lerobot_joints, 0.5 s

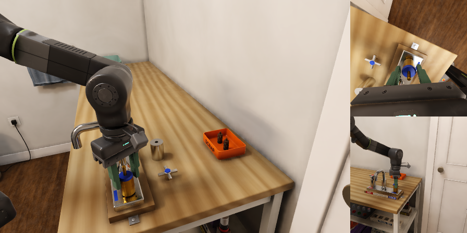R joints 58 41 72 0 67 -136, 303 -504 905, 0 1 -100, -98 20 0, 43. Torso joints 378. Camera 22 -834 1262, 76 49 -44, 52 -85 -5
{"j1.pos": 57.6, "j2.pos": 40.8, "j3.pos": 72.2, "j4.pos": 0.3, "j5.pos": 67.1, "j6.pos": -136.4, "grip.pos": 39, "t1.pos": 378.1}

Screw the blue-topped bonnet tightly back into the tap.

{"j1.pos": 57.6, "j2.pos": 40.5, "j3.pos": 72.7, "j4.pos": 0.3, "j5.pos": 66.6, "j6.pos": -149.6, "grip.pos": 3, "t1.pos": 378.1}
